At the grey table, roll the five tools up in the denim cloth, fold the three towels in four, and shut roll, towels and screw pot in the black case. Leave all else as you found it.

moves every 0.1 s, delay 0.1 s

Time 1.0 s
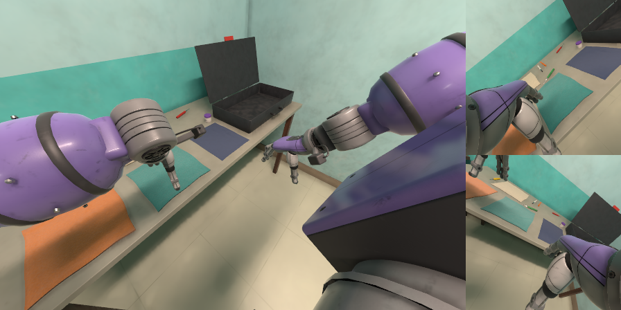C543 R537591330500600500438500578096t515488623i521606624m504606625r487607622e597488288 L457581318500600500562500422096t515512623i521394624m504394625r487393622e413539251 E462543

hold
E509498
E531495
E562489
E595483
E622478
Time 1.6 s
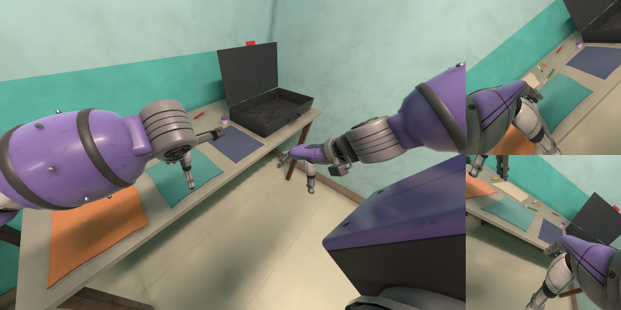C542 R553592323500600500451500587096t515488623i521606624m504606625r487607622e605488272 L471582324500600500549500413096t515512623i521394624m504394625r487393622e418540264 E471541

E639475
E644475
E637476
E615480
E585485
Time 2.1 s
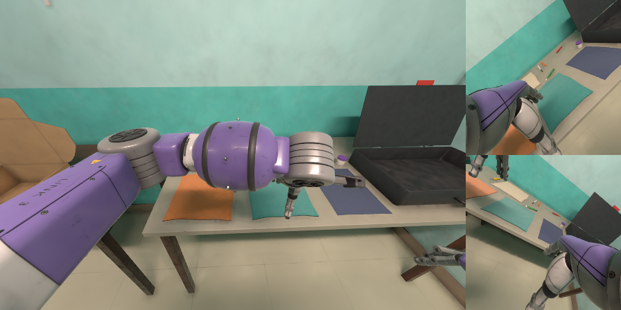C534 R604595264500600500521500598096t515488623i521606624m504606625r487607622e608491190 L543585318500600500479500402096t515512623i521394624m504394625r487393622e463543309 E512534

E550491
hold
hold
hold
hold
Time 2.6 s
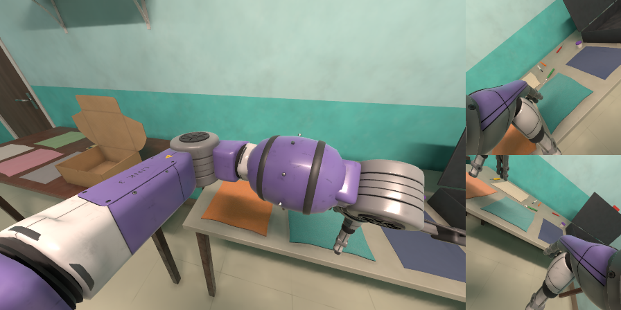C532 R609596239500600500543500590096t515488623i521606624m504606625r487607622e597492166 L563586306500600500457500410096t515512623i521394624m504394625r487393622e484544315 E526532

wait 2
E497502
E479514
E450534
E422552
E410560
E421553
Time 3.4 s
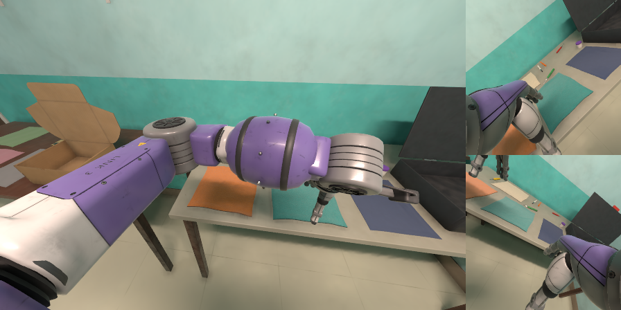C538 R606593257500600500528500596096t515488623i521606624m504606625r487607622e606490184 L549583316500600500472500404096t515512623i521394624m504394625r487393622e469541312 E516538

E450534
hold
hold
hold
hold
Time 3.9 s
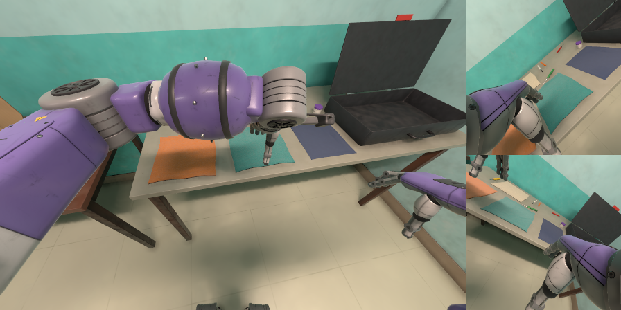C549 R593589287500600500500500600096t515488623i521606624m504606625r487607622e614486216 L523579327500600500500500400096t515512623i521394624m504394625r487393622e447537302 E500549

hold
hold
L482500498
L463500497
L455501496
L457501496e458499489
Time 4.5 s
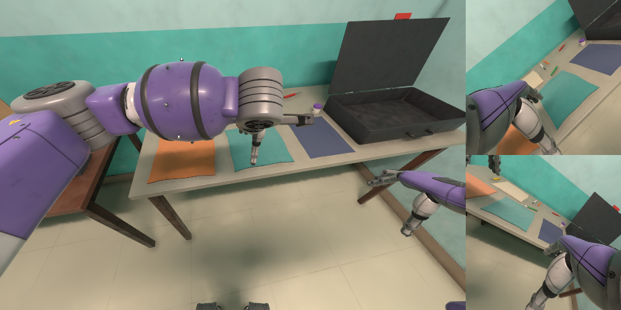C549 R593589287500600500500500600096t515488623i521606624m504606625r487607622e614486216 L512579327500600500500500400096t515512623i521394624m504394625r487393622e439538300 E500549

L457501496e457497486
L457500496
L456500496
L457500497
L457501497
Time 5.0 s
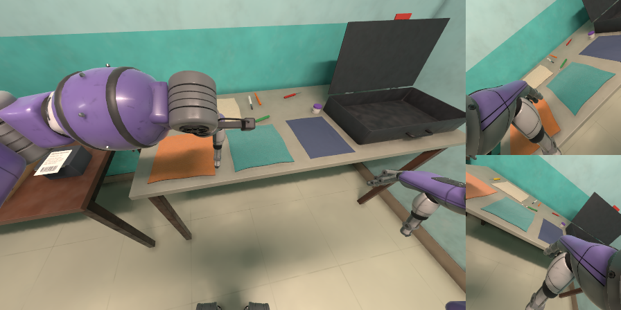C549 R593589287500600500500500600096t515488623i521606624m504606625r487607622e614486216 L489579325500600500500500400096t515512623i521394624m504394625r487393622e415538292 E500549

L458501496e462496472
L458500496e465494470
L457500496e465496466
L457500496e469496464
L457501497e470496461
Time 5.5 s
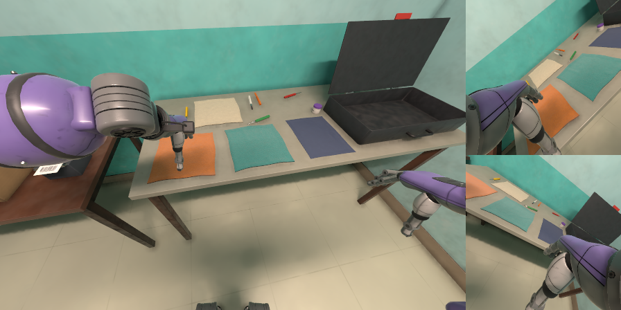C549 R593589287500600500500500600096t515488623i521606624m504606625r487607622e614485216 L465580322500600500500500400096t515512623i521394624m504394625r487393622e395536276 E500549

L458501496e475495461
L456501496
L457500496
L456500497
L456500497
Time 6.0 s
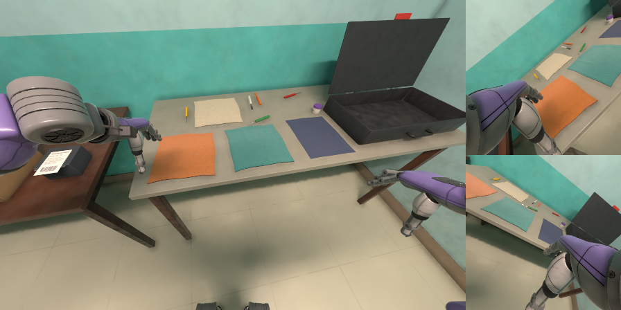C549 R593589287500600500500500600096t515488623i521606624m504606625r487607622e614486216 L442580320500600500500500400096t515512623i521394624m504394625r487393622e381534253 E500549

L458501496
L457501496
L459500496
L475500498
hold
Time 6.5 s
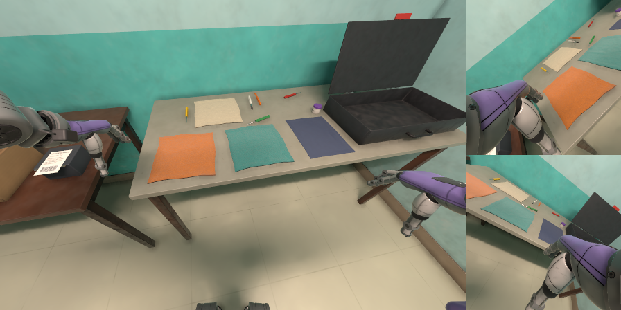C549 R593589287500600500500500600096t515488623i521606624m504606625r487607622e614486216 L419580318500600500500500400096t515512623i521394624m504394625r487393622e375531233 E500549

hold
hold
hold
hold
L500500500 B502500501
B509498502
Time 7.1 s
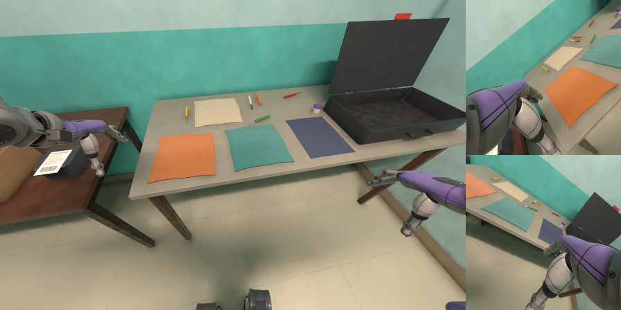C549 R593589287500600500500500600096t515488623i521606624m504606625r487607622e614486216 L419580318500600500500500400096t515512623i521394624m504394625r487393622e375530232 E500549

B519497505
L501501502500500500500 B529495507
B538494510
L500501502 B546492512
B553491513
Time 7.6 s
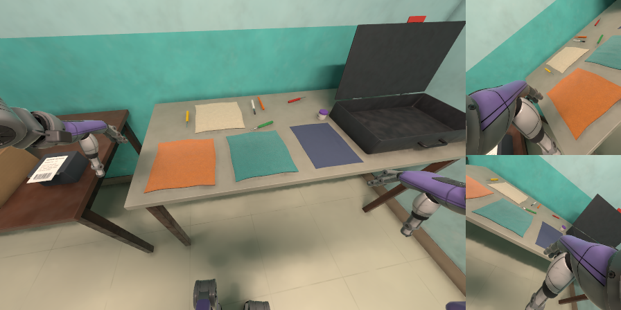C549 R593589287500600500500500600096t515488623i521606624m504606625r487607622e613486214 L419580318500600500500500400096t515512623i521394624m504394625r487393622e375530230 E500549

B559490515
B564490516
B566490517
B567490517
B565490517
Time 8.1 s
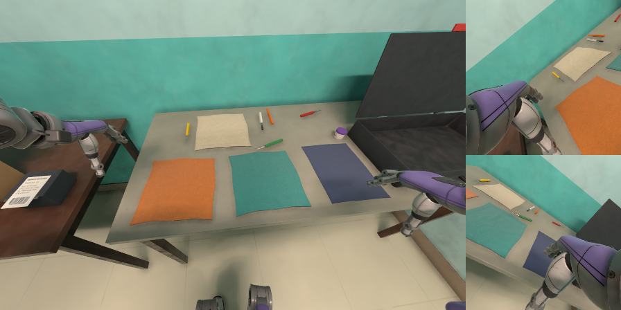C549 R593589287500600500500500600096t515488623i521606624m504606625r487607622e613486212 L419580318500600500500500400096t515512623i521394624m504394625r487393622e375530229 E500549

B565489517
B562490516
B557491514
B551492513
B545493512
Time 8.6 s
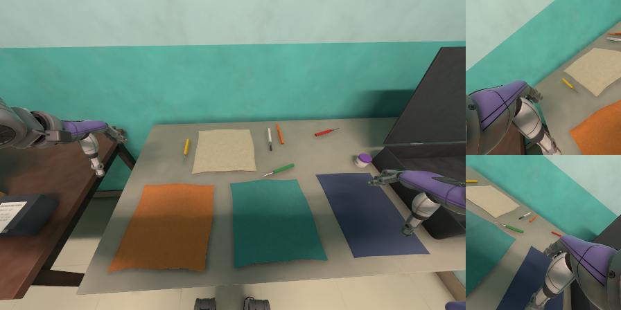C549 R593589287500600500500500600096t515488623i521606624m504606625r487607622e613485212 L419580318500600500500500400096t515512623i521394624m504394625r487393622e375530229 E500549

B536494509
B527495507
B518497505
B508499502
hold
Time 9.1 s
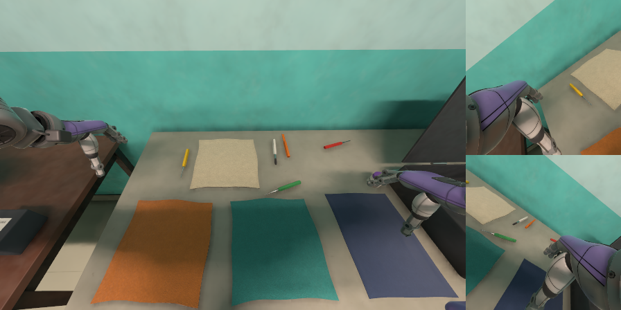C549 R593589287500600500500500600096t515488623i521606624m504606625r487607622e613485215 L419580318500600500500500400096t515512623i521394624m504394625r487393622e375530231 E500549

hold
hold
hold
hold
hold
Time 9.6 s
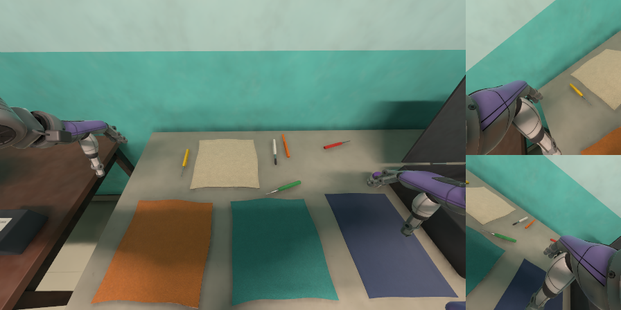C549 R593589287500600500500500600096t515488623i521606624m504606625r487607622e614486216 L419580318500600500500500400096t515512623i521394624m504394625r487393622e375530232 E500549

hold
hold
Li501500500r500505501
Lm501500500r500528499
Li502500500m502500500r501560477
Lr502558452
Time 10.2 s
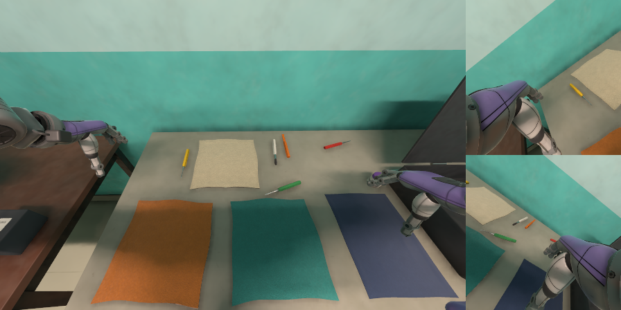C549 R593589287500600500500500600096t515488623i521606624m504606625r487607622e614486216 L419580318500600500500500400096t515512623i522394624m505394625r487413622e375530232 E500549

Lr505533448
hold
Lr500501491
Lr500500497
hold
Ri501500500r500495501
Rm501500500r500472499
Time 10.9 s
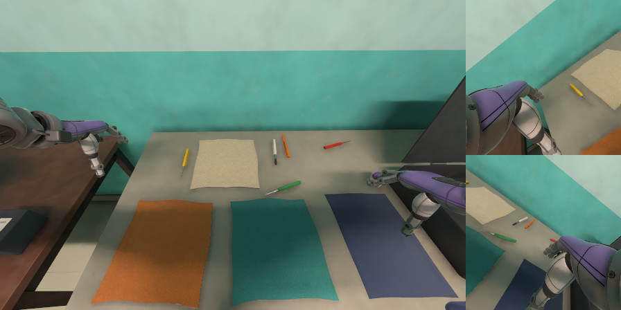C549 R593589287500600500500500600096t515488623i521606624m504606625r487607622e614486216 L419580318500600500500500400096t515512623i523394624m506394625r490460567e375530232 E500549

Ri502500500m502500500r501440477
Rr502442452
Rr505468452
Rr502493468
Rr500499488
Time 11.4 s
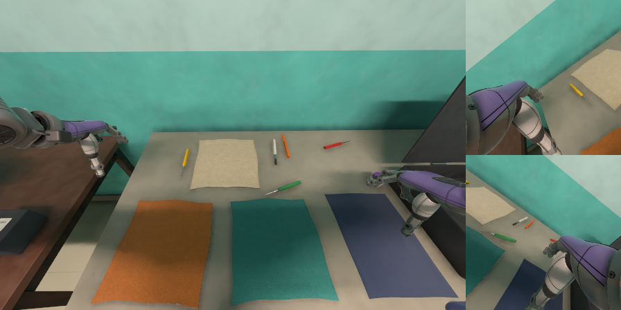C549 R593589287500600500500500600096t515488623i523606624m506606625r490541579e614486216 L419580318500600500500500400096t515512623i523394624m506394625r490460566e375530232 E500549

Rr500499495
R498501504500498500500t500504501i500493501m500496500r500500498 L502502502500502500500t500496501i501507501m500504500
R492504514501493499500t500510501i500487501m500490500 L506506506501508501500t500490501i501513501m500510500
R487507523502488498500t500511501i501486501m500488500 L509510510502513502500t500489501i500514501m500512500
R485509526502486498500t500513500i501489500m500488500 L511511512502514502500t500487500i500512500m500512500
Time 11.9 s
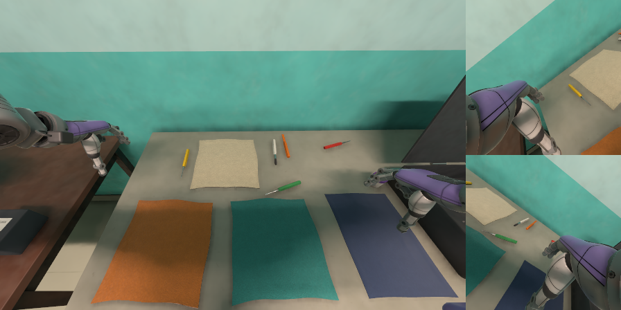C549 R592590290501600501495499600093t515492624i523598625m506602625r490540566e615487219 L420581320500600501495501400093t515508624i524402625m506398625r490460566e375531233 E500549

R485508526502486498500t500512500i500489500m500488500 L511511512502514502500t500488500i500511500m500512500
R485508526502486498500t500513500i500489500m500488500 L511511511502515502500t500487500i500511500m500512500
R485507525502487498500t500513500i500489500m501488500 L510510511502514501500t500487500i500511500m500512500
R485507526503487498500t500512500i500490500m501488500 L511510511502514501500t500488500i500510500m500512500
R485508526503487498500t500509500i500495500m500493500 L511510511502514502500t500491500i500505500m500507500
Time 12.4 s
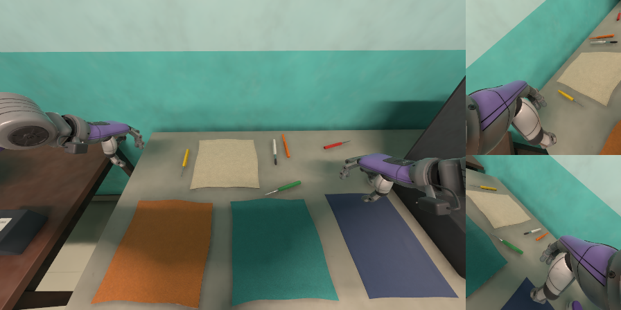C549 R584594304504600504469497595054t515512624i524579626m506582625r490540566e618493235 L426587326497600505468503405054t515488624i524421626m506418625r490460566e376533239 E500549

R486508525502487498500t500502500i500496500m500495500 L511511511502514502500t500498500i500504500m500505500
R485508526502486498500t500502500m500497500 L510511512502515502500t500498500m500503500
R486507526503486499500t500502499i500496499m500497499r500500499 L510511512502515502500t500498499i500504499
R486507526503486499500t499500500i500499500m500499500r500500499 L511511511502515501500t499500500i500500499
R486508525502487498500t500502500i500499500m500498500 L511510511502514501500t500498500i500501500m500501500
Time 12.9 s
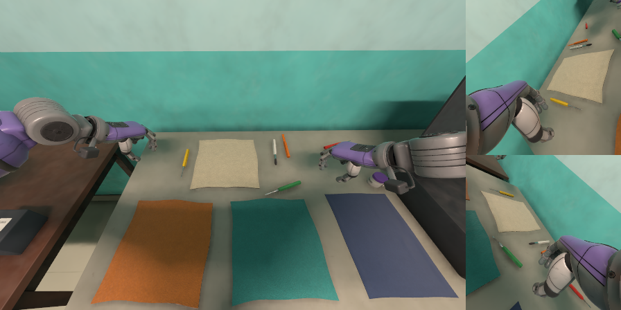C549 R576598318506599510446495584037t515520624i524572625m506573625r490540566e616498251 L432593332495599509443505418037t515480624i524428625m506427625r490460566e379536247 E500549

R485508526502486498500t501508499i499497499m500496499r500500498 L510510511502514502500t500500501i500498501
R485507526503486498500t500501500i500501500m499500500r500500501 L510511511502514502500t500499500
R486507526503486498500m500501500 L510511512502514502500i500499500
R486508525502487498500 L511511512502515502500e509504518
R486508525502487498500 L511511511502515502500
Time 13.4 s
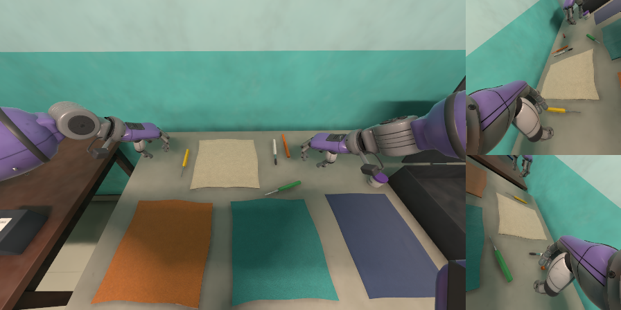C549 R568603333507599515426495567033t515523624i524571625m506571625r490540566e608502267 L437599339495599514423505436036t515479624i524428626m506428625r490460566e382540256 E500549

R486508526502487498500 L510510511502514502500
R485508526502486498500 L510511511502514502500
R485507526503486498500 L510510512502514501500
R486507525503487499500 L510511511502515502500
R486508526502487499500e483519520 L511511511502515502500
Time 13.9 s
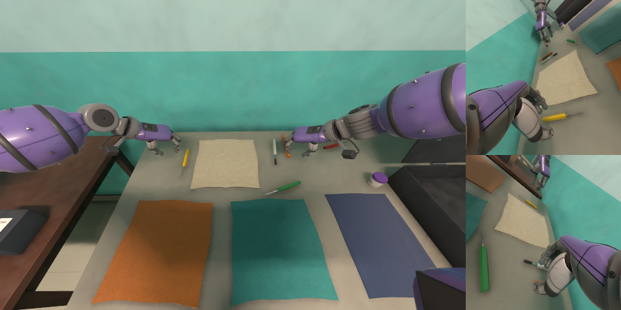C549 R560607347507598520411497546035t515522624i524572625m506572625r490540566e598508281 L443605345496598519409504460036t515479624i524428625m506428625r490460566e388544265 E500549

R486508526502486498500 L511511511501514502500
R485508526503486498500 L511511512502514502500
R485507527503486498500e488532514 L510510512502514502500
R484508526502486498500e494543509 L510511511502515502500
R490507521502489498500e496541505 L509509510502512502500
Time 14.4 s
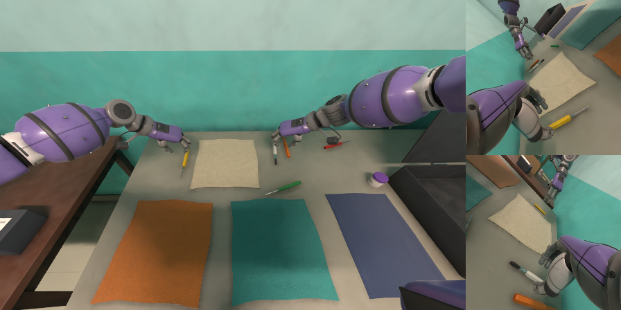C549 R551611361503597525402498520035t515522624i524572625m506572625r490540566e589520291 L449610351498597523401502486036t515479624i524428625m506428625r490460566e397549274 E500549

R496505511e498524502 L505505505501506501500
Re501508500
R500499500
L500500500500500500500
hold
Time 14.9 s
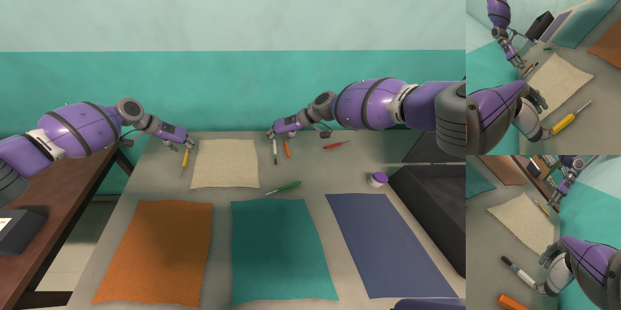C549 R549613367503596527401500511035t515522624i524572625m506572625r490540566e588531292 L451613354500597524400500498036t515479624i524428625m506428625r490460566e401551278 E500549

hold
R500513501e499515500 L499514500
R500518501e498519500 L499526501500501500500
Re499511500 L499522501
R500501501
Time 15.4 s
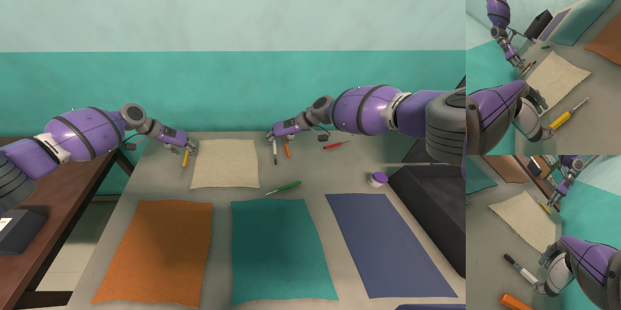C549 R549617367503596527401500511035t515522624i524572625m506572625r490540566e587535292 L451619354500597524400500498036t515479624i524428625m506428625r490460566e403554279 E500549

hold
hold
R500501500 L500499501
R500505500 L500498501
R500510499e501506502 Le496501501
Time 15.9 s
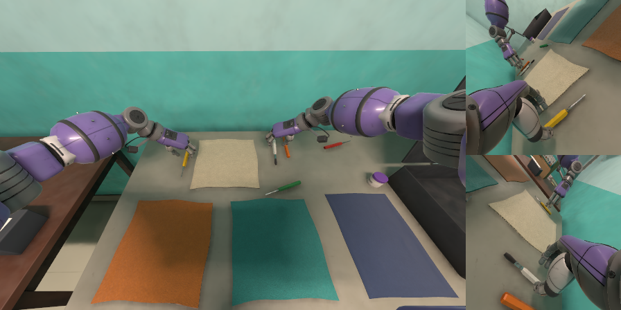C549 R549618367503596527401500511035t515522624i524572625m506572625r490540566e587536292 L451620354500597524400500499036t515479624i524428625m506428625r490460566e403555279 E500549

R500515499e502508503 Le493506501
R500516499e502509504 Le492510501
R500512501e502507503 L500498501e493509500
R500510501e501507503 L500500500e495508501
R500506501e500504502 L500501500e497505500
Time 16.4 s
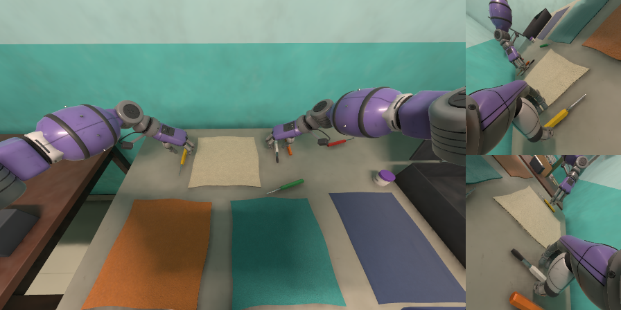C549 R549618364503596527401500511035t515522624i524572625m506572625r490540566e588533291 L451613352500597524400500499036t515479624i524428625m506428625r490460566e400551277 E500549

R500501501e500500501 L500500500e499502500
Re500499499
R500500500
hold
hold
R500501501 L500509500
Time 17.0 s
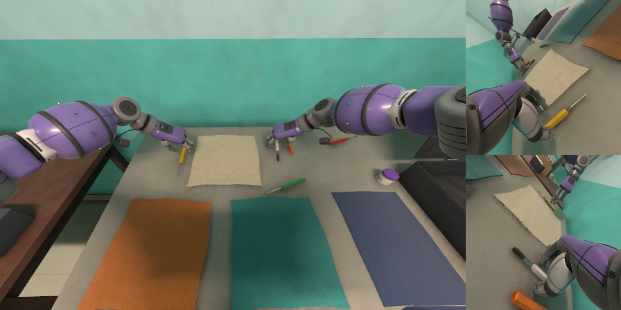C549 R549617364503596527401500511035t515522624i524572625m506572625r490540566e588532291 L451611351500597524400500499036t515479624i524428625m506428625r490460566e399550276 E500549

R500502502500500499500 L500516500500501500500
R499503501e500504500 L500516500
R500503500e502505499 L500512500
R501504500 L500509500
R501505500 L500505501
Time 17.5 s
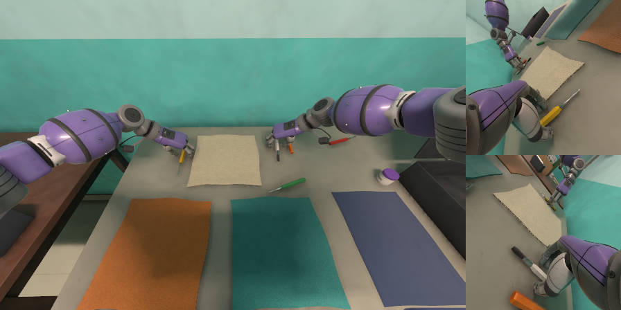C549 R549617365503596528401500511035t515522624i523572625m506572625r490540566e588532291 L451617351500597524400501499036t515479624i524428625m506428625r490460566e401553277 E500549

L500505501499500501500
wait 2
Ri500502500
Rt500502500i500499500m500498500 Lt500498500i500501501m501503500
R501503500t500505500i500497500m500496500 L499503501t500495500i500503501m501505500
R500501500 L499501501i500504500m500505500
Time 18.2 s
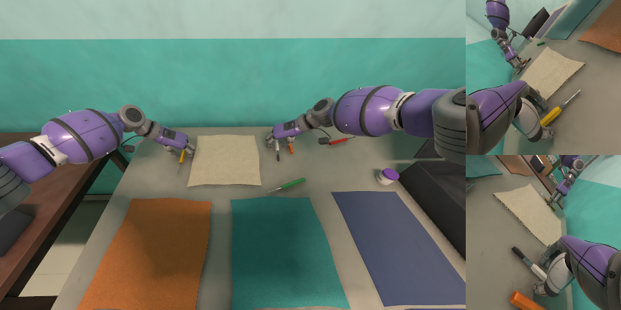C549 R549617365503596528401500511035t515522624i523572625m506571625r490540566e588533291 L451617352501597524400501500034t515478624i524429625m506429625r490460566e402553277 E500549

Rt500504500m500496500 Lt500496500i500505500m500505500
R501501500t500503500i500496500m500496500 Lt500496500i500506500m500505500
Rt500503500m500496500 Lt500496500i500505500m500505500
Rt500503500i500496500m500496500 Lt500496500i500506500m500505500
Rt500504500i501496500m500496500 Lt500496500i500506500m500505500
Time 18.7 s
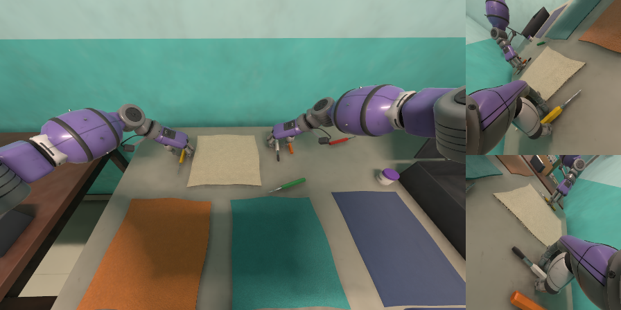C549 R549617364503596527401500511023t515528624i523568625m506565625r490540566e588532291 L451617352500597524400500499021t515471624i524435626m506437625r490460566e401553277 E500549

Rm500496500 Lt500496500i500506500m500505500
Rt500503500i500496500m500496500 Lt500496500i500507500m500505500
Rt500503500i500496500m500496500 Lt500496500i500507499m500505500
Rt500504500i500496500m500496500 L499502499t500501500i500502499m500506500
R500501501t500504500i500496500m500495500 Lt500493498i499504498m500503498r500500499
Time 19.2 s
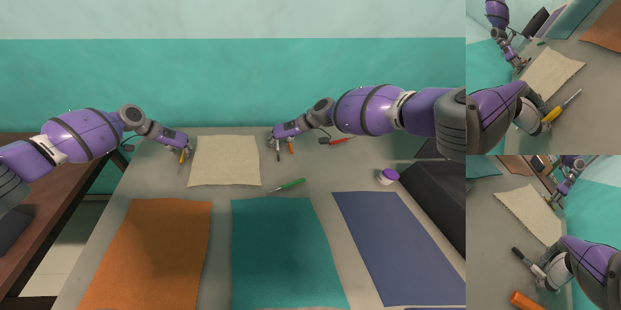C549 R549617364503596527401500511013t515533624i524563625m506559625r490540566e588532291 L451617352500597524400500499010t515468625i524442626m507444626r490460566e401553277 E500549

Rt500499500i500495500m500501500 Lt501490497i499504498r500500498
R500500500i500495500m500501500 L499500500t501489497i499505499r500500497
R500497500t500506498i499498499m500497498r500500499 L500497500m499503499r500500497
R500493500t501511497m500495498r500500498 L500493500t501491498
R500489500r500500497 L500489500
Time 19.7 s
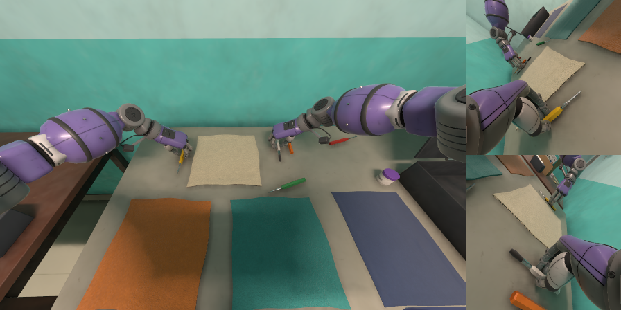C549 R549616364503596527401500511010t515533624i524558625m506557625r490540566e588532291 L451616351500597524400500499007t515466624i524443626m507444625r490460563e401553277 E500549

R500484497t500505499i500499500r500500497 L500484497t501496499r500499499
R500477493t500502500m500498500r500500497 L500478493t500498499i500503499m500502499
R501469488t499493503i501502501m500503502r500500501 L500469488t499505502i501498501m501499501r500500501
R500463484t499498502i501497501m500498502r500500504 L500463484t499501502i501502501m501502501r500501504e484480489
R500473487t499500501m500497501 L500472487
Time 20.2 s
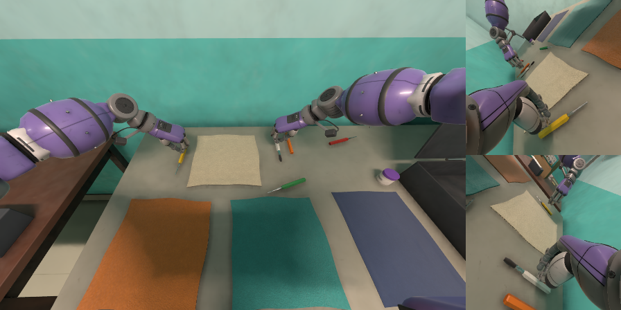C549 R549605361504596528401501511000t516541623i523557625m507553624r490540562e592522288 L451606348499597524400500499000t515460623i523448625m506448624r490459562e397548274 E500549

R500489494t500504500i500494500r500500502 L500489494t500496500m500502500
Rt500503499i499497499 Lt500498499i499502499
Rt501510497i498494498m499495498r500500498 Lt501490497i498505498m499505498r500500499
Rt502517493i498492496m499491495r500500497 Lt502483494i497508497m499508496r500500497
Rt502517493i498492497m499491495r500500497 Lt502482493i498508496m499509495
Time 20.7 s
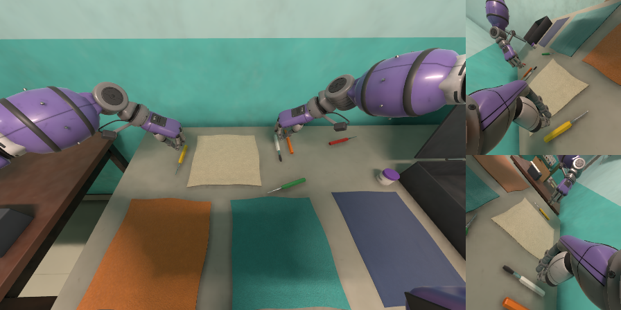C549 R549598358503596527401500511000t515542624i523552625m506551625r490540566e594516285 L451598345500597524400500499000t515459624i523450625m506450625r490460566e394544272 E500549

R500500500t501507498i500497499m500496498r500500497 Lt502486495i499506498m499507497
Rt500501500i500499500m500499500r500500497 Lt501498499i501493502m499507494
Ri500499500m499499500r500500497 Lt499522504i501473505m498513478
Rt500502499i500499500r500501498 Lt498543502i497457502m499510461r500500502
Lt497545500i494455497m499501458r500500503
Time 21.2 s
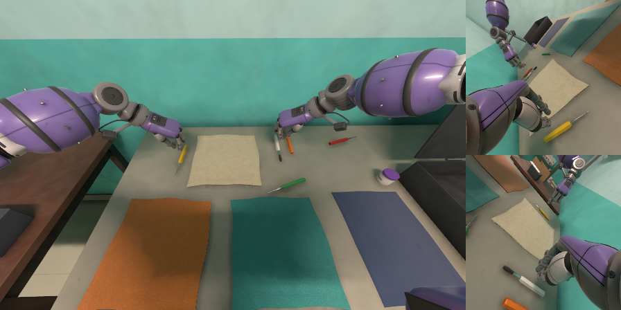C549 R549598358503596527401500511000t516542624i524552625m506550625r490541560e594516285 L451598345500597524400500499006t516468626i525434629m505461610r490460563e394544272 E500549

Lt501534497i492471495m502494473
Rt500503499 Lt501519496i494485495
Lm501498497
Rr500500501 Lm500499499
Rm500498499
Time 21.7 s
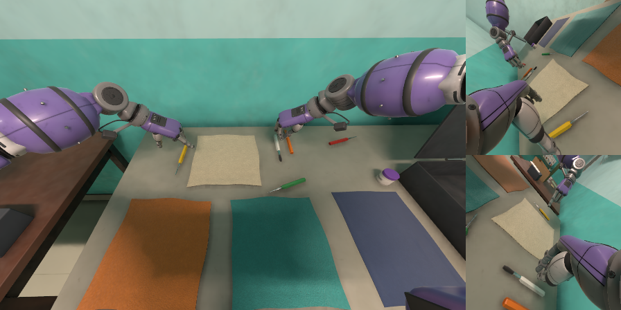C549 R549598358503596527401500511000t515542624i524552625m506550625r490541560e594516285 L451598345500597524400500499069t515512623i516398625m506457575r490460566e394544272 E500549

Rt500500501i500503501 Li499496499
Rt499486503i501516503m499491489
Rt499469503i498533503m499487470r500499502
Rt498456500i494540500m501493457r500499504
Rt501461497i494533497m501501465r500499505
Rt501474496i495522495
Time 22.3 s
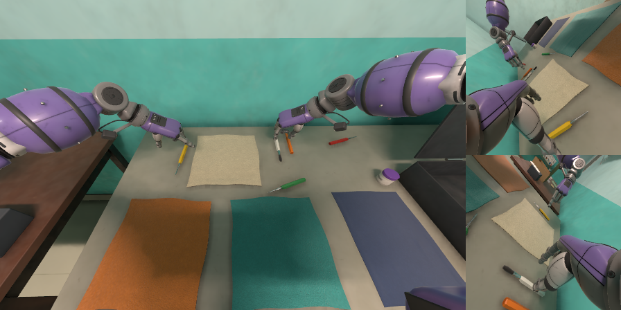C549 R549598358503596527401500511031t514514627i522583629m506537595r490540563e594516285 L451598345500597524400500499072t515512623i515395624m506456574r490460566e394544272 E500549

Rt501487497i496511496
Rm500502497
Rm500502497
R500501500 L500501500
R500507499e496500503 L500507499e502521498
